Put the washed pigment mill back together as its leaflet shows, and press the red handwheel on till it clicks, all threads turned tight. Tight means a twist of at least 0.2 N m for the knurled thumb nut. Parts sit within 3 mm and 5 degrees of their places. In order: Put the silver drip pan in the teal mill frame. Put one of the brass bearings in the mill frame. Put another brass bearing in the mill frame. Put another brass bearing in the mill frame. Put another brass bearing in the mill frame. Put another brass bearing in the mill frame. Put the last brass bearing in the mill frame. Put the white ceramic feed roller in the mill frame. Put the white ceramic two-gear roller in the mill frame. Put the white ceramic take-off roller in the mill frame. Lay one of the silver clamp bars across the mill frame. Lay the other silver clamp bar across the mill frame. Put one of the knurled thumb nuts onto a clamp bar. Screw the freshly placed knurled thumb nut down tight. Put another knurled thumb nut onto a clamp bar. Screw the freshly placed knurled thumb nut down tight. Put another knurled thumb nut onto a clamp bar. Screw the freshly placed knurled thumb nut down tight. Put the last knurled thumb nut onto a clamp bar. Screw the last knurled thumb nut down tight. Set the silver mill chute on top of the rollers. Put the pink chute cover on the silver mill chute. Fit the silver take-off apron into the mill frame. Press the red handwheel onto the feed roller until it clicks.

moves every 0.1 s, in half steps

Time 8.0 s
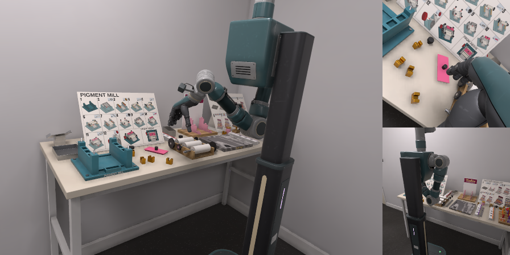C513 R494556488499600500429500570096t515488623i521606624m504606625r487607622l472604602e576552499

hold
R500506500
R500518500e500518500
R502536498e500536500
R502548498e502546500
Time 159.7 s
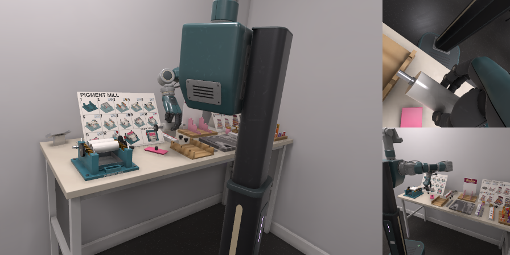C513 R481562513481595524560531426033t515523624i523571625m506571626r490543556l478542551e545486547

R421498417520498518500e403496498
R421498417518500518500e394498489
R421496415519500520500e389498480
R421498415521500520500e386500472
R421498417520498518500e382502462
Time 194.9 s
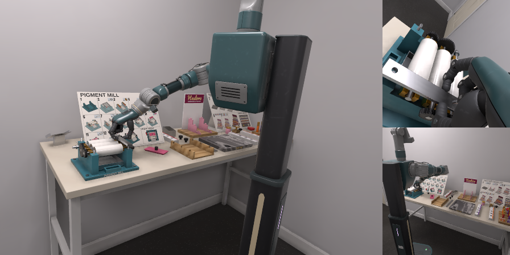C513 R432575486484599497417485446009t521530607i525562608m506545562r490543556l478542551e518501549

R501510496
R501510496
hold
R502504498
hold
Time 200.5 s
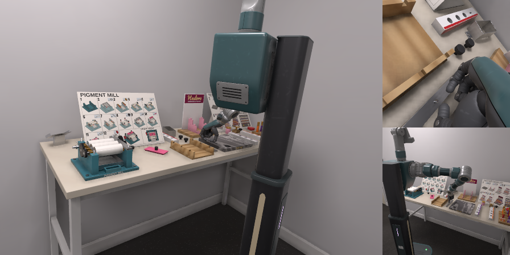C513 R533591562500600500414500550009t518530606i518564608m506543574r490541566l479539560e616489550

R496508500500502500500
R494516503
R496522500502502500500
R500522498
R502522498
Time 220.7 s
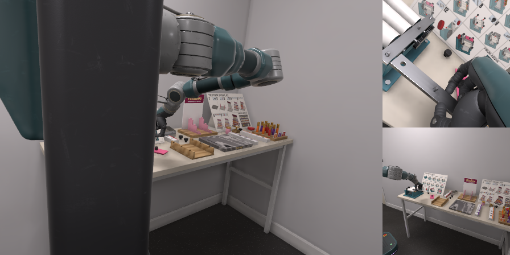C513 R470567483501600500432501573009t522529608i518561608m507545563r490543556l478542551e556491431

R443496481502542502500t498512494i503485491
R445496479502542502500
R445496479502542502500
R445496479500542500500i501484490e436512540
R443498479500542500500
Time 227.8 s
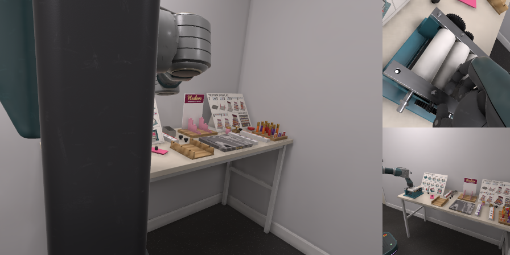C513 R409574463480595477575530559009t519529608i519561609m507545563r490543556l478542551e481508449

R500480496
R500478496507500495500
R499482494515500488500
R497486490518500486500
R499488492516500486500
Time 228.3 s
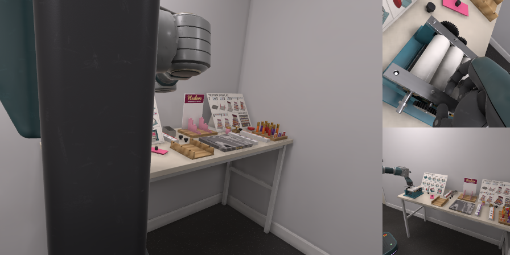C513 R409570463486598485577520561009t519529608i519561609m507545563r490543556l478542551e477506449

R501490494511500493500
hold
hold
hold
R505500493505500509500e517498506
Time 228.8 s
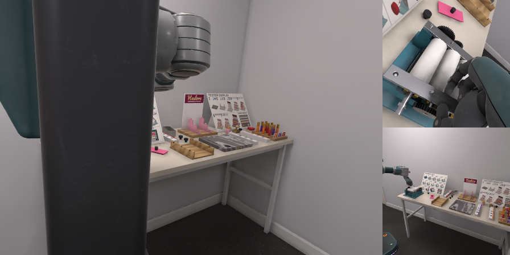C513 R409570463489599490577515562009t518529608i519561609m507545563r490543556l478542551e475505448

R507504493511500523500
R509504495512500531500
R510504497510500529500
R507506495503500522500
R505506495498500514500
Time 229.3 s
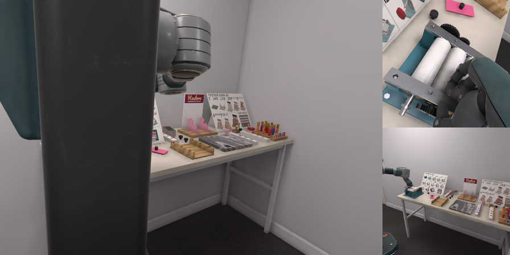C513 R410571463469595497573526563009t518529608i519561609m507545563r490543556l478542551e487507450

R503506496495500509500
R501506494
R501506496
R501504496
R501504496
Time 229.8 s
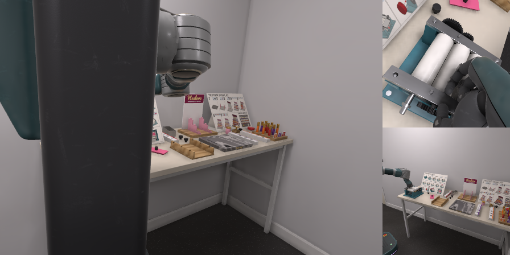C513 R410573463465594495572530563009t518529608i519561609m507545563r490543556l478542551e489509450

R501504496
hold
hold
hold
R501490496
R500480496502500498500
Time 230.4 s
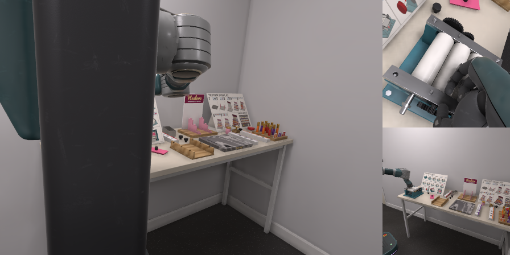C513 R410574463465594495572530563009t518529608i519561609m507545563r490543556l478542551e489509450

R497476494506502487500e474478501
R495480493513502478500
R489486493517502472500t502509496i502490496
R490490497515504472500i501493499
R494494497510502483500t500498504i499501505m500499512r500497510l501498509
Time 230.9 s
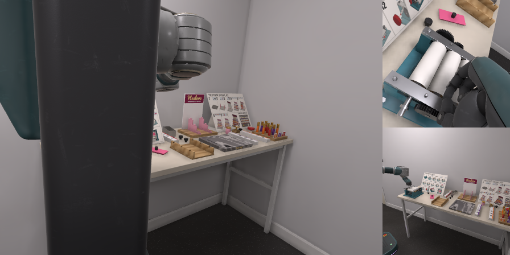C513 R409570462480598503576513563000t517538603i520550604m507545562r490543556l478542551e478505449

Rt500500503
Rt500502502r500498509l500498507
Rt500505501
R504490498501496510500t500505500
R512476499503492524500t501503498i501497498
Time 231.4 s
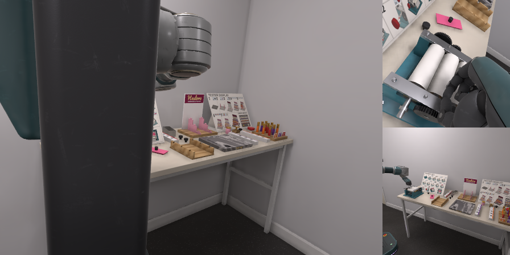C513 R409569462483598506576509564000t517540607i519552608m507544574r490540566l478539560e478505449

R516476502501492528500t501502498m500500497r500500498l501501498
R512492502497494521500r500500497l501500497
R502506500495498511500m500500497r500500497l501500497
R498510498497500504500m500500497r500500497l500500498
R498508496m500500497r500501498l500501498
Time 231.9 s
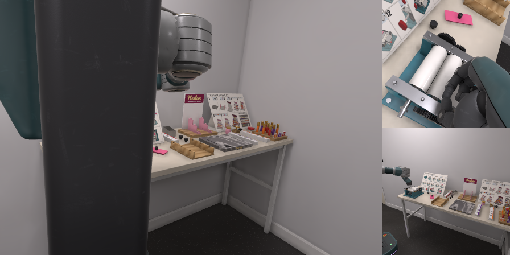C513 R411567463467594504571522567000t517540606i520551608m507544571r490540563l479539557e488505451

R500508498r500501498
R500506498
R500506498i500498499
R500504496
Rt500501499
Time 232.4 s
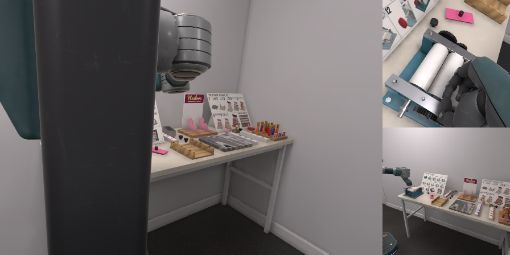C513 R411569463467594504571522567000t517540606i520551608m507544569r490541561l479540555e489506451

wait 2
Ri500499499
Rt500497501i499505500m500500501r500500501l500500501
Rt500489502i498514501m500499503r500500502l500500502
Rt500487499i498519500m500499504r500501504l500500503
Rt500487501i498515500m500499504l500500502
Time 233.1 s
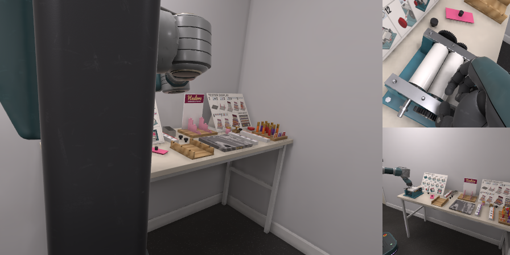C513 R411569463467594504571522567007t517531607i518563608m507543571r490541563l479540557e489506451

Rm499500503r500500502l500500502
Rt500496500
Rt500499499r500499501l500499501
hold
hold
R503500490499500494500
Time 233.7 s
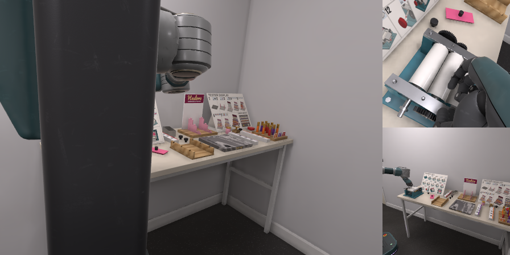C513 R411569463468595504571522567019t517523606i517571608m506543574r490540566l478539559e489506451

R506500481499500490500
R510502470498502484500
R514502464496502480500
R515504460495502478500e471498496
R515504460497504478500e469494496
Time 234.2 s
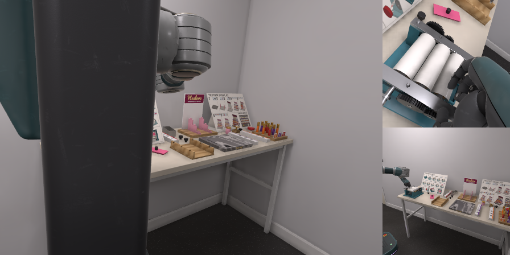C513 R415570456481598501575513565019t517523606i517571608m506543574r490540566l478539559e484506450

R515502460497504478500e467488496
R515504462495502478500e467482496
R512502470496502480500e473480497
R509502477498502486500e475484497
hold
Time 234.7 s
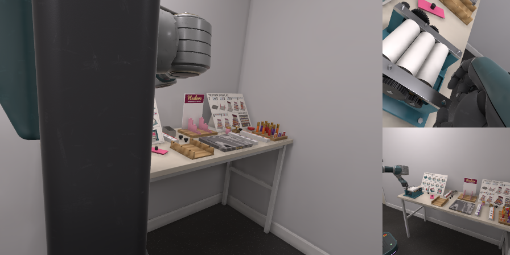C513 R419571448498600499578502563019t517523606i517571608m506543574r490540566l478539559e476502449

R501500494500500498500
hold
hold
R501508494
R503516490500500498500
R503520490
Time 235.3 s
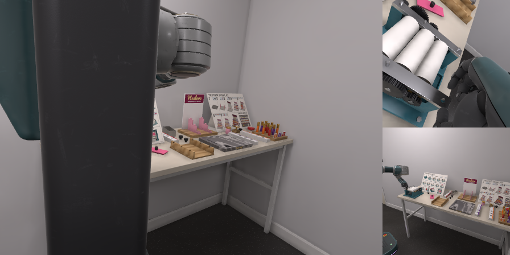C513 R420573447499600499578501563019t517523606i517571608m506543574r490540566l478539559e476503449

R501518494
R500514498
R500510498
hold
hold
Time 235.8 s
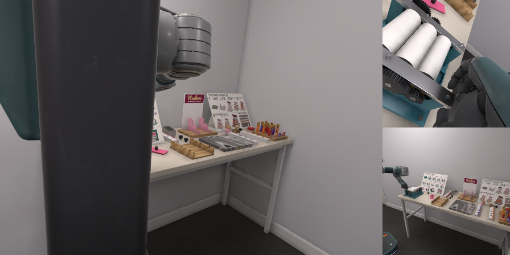C513 R420576446500600499578501563019t517523606i517571608m506543574r490540566l478539559e476505449

Rt500503500i500497500
Rt500505500i500495500
hold
Ri500495500
Ri500495500
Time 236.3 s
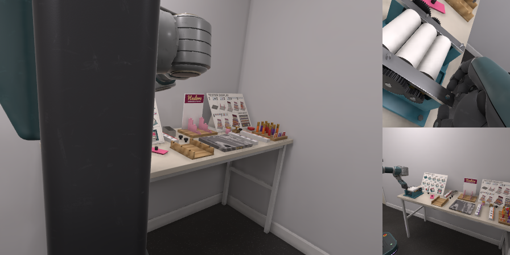C513 R420576446500600499578501563012t517528606i517566608m506543574r490540566l478539559e476505449

Rt501501500i501495500
Rt501502500i501495500
Rt500499500i500499499
Rt500503499i501496498m500501499r500500499
Rt500507497i501493496m501500497r500500497l501500497
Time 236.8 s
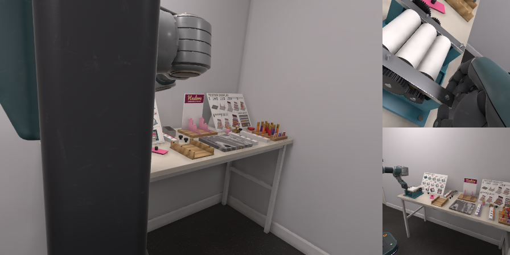C513 R420576446500600499578501563010t518528607i518563608m506543574r490540566l478539559e476505449

Rt500509496i501491496
Rm500500497r500500497
Rt501509497i502490496m500500497r500500497l501501498
R502498500m500500497l501501498
R504498501m500500497r499500497l500501498
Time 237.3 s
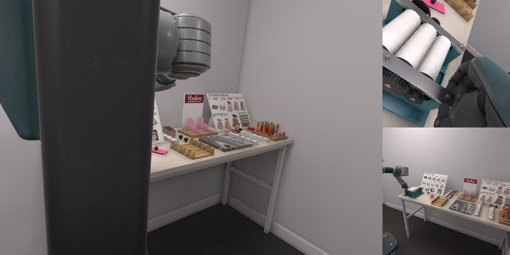C513 R420576447500600499578501563007t518530607i518562608m506543568r491540561l479540555e476505449

R506498503t501509496m500500497r499500497l500500498
R507498505
Rm500500497r500501497l500501498
R502498500
hold
Rm500501499r500501499l500501499
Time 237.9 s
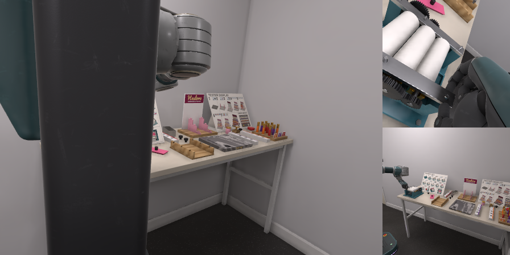C513 R422576448500600499578501563007t517531607i518562608m506544564r490541557l478542552e477505449

hold
R500502496
R500504496m500501499r500502499
R500508496
R500508498
R500510498
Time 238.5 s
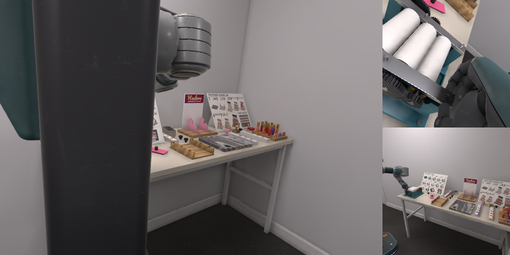C513 R422578448500600499578501563008t517531607i518562608m506545563r490543556l478542551e477506449

R500510496
hold
R498502496
hold
hold
R500498498t501506497i501492496
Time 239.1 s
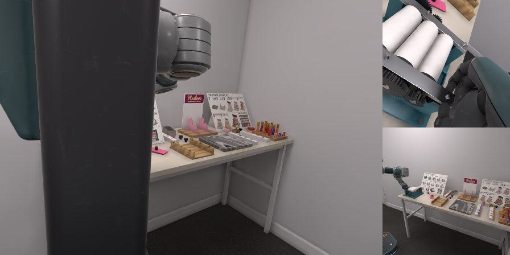C513 R422579447500600499578501563008t517531607i518562608m506545563r490543556l478542551e477507449

Rt500502499i500497499
Rt500499500i500501500
Rt500498500i500501500
Rt500498500i500501500
Rt500497500i500502499
